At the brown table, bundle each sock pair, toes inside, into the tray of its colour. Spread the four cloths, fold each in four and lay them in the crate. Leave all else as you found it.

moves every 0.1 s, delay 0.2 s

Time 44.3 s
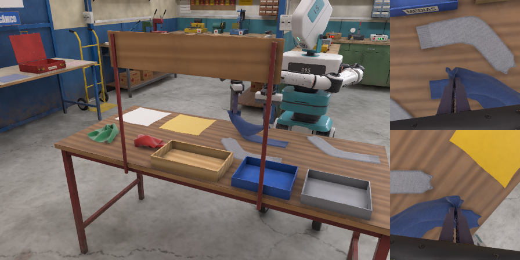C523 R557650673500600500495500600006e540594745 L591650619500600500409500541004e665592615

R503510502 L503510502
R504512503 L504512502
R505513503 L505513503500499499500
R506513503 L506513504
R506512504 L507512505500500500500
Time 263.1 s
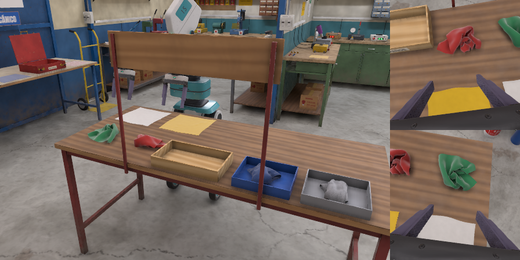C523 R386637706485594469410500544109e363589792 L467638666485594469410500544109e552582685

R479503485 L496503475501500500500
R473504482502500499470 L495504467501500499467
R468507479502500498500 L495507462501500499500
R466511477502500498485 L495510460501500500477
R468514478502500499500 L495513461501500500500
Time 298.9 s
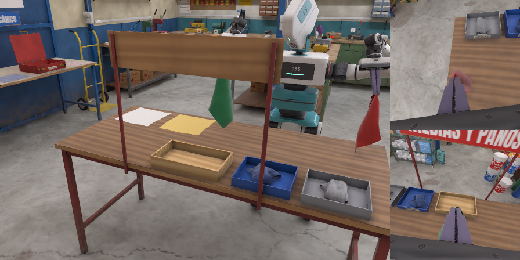C523 R537571639466564431410500544003e531574736 L711603598498586449403511523003e774584650

L477518500503498497500
L478518499503498497500
R500500500 L478519499503498496500
L478519500503498496500
L478519500502498496500
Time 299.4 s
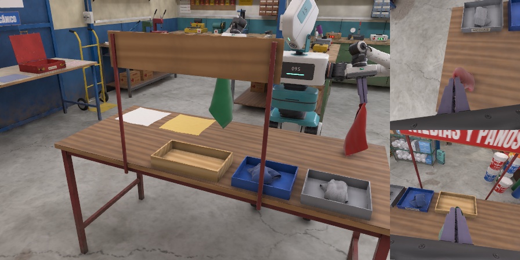C523 R537570639466564431410499544003e531574736 L699613598507589455403517519003e763580639

L477518500502498497500e475491486
L478519500503498497500e476487489
L478519500503498497500e475490489
L478519500503498497500e473492489
L478519501503498498500e473494490
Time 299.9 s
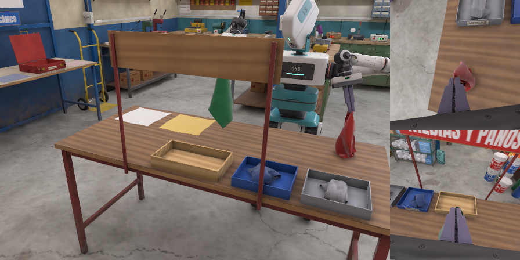C523 R537570639466564431410499544003e531574736 L686624598516590460404524516003e749576631

L478519501503498498500
L478520501503498497500
L478520500503498497500
L478519500503498498500
L479519500503498498500
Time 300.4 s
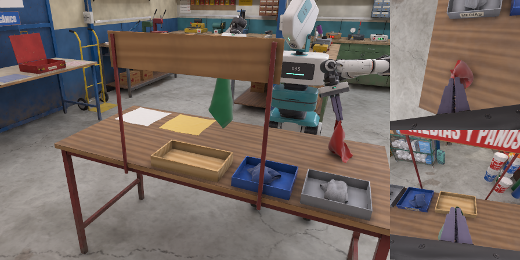C523 R537570639466564431410499544003e531574737 L674635598523591466405529513003e733574625

L478520501503498497500
L478520501503498497500
L478519501503498498500
L478519501503498498500
L478519500502499497500e469507500
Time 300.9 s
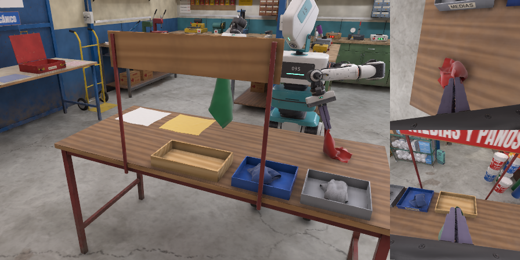C523 R537571639466564431410499544003e531574737 L662646598530592474407534511003e716578621

L477519500501499498500
L477518500501498498500
L478519500502498498500
L478519500501499498500
L478519500501499498500
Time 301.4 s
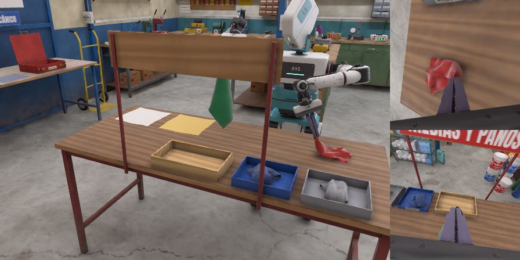C523 R537570639466564431410500544003e531574737 L649657599536591479408538509003e699584621

L477519501501499498500
L477518501501499498500
L477517501501499498500
L476517501501499498500
L478515502501500498500
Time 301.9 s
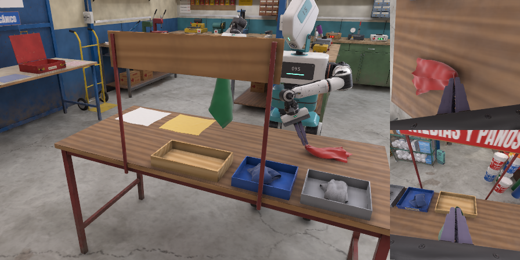C523 R537570639466564431410499544003e531574737 L637667599541590483410543507003e681592626

L481512501
L485509500
L490506500500500500500
L494503500
hold
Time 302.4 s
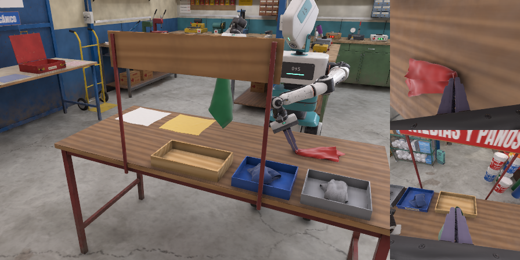C523 R537570639466564431410500544003e531574737 L626675600544588485411546507003e665600636

hold
hold
L502499500499500500518
L504498500499500500520
L504498499500500500500
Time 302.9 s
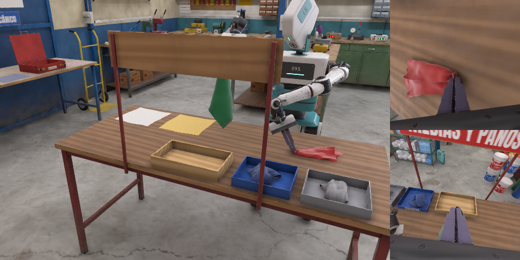C523 R537570639466564431410500544003e531574737 L625676600544588485411546507003e663601638

L504498500501500500519
L504498500
L503498500
L500497501500500502500
L497495501501500505500
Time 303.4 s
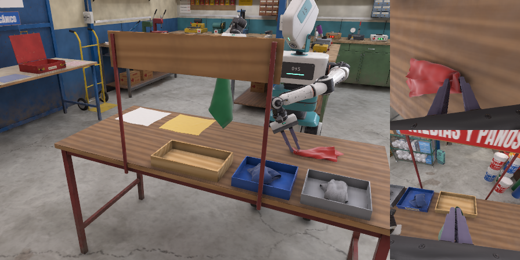C523 R537571639466564431410500544003e531574737 L627675600544588485411546507026e666600635

L494493501503500508500e512488490
Re500498503 L493491502504500510503e516488489
L493487502503502511500
L496484501502504511513
L500482501501508510500
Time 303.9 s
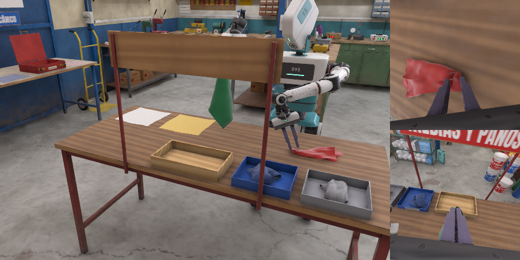C523 R537571639466564431410500544003e531574737 L625671601534593488407535509026e672596631

L503480500499512508522
L507478500498513507500
L509477501498513506510
L511478501497513506500
L511479502497513507504e535486495
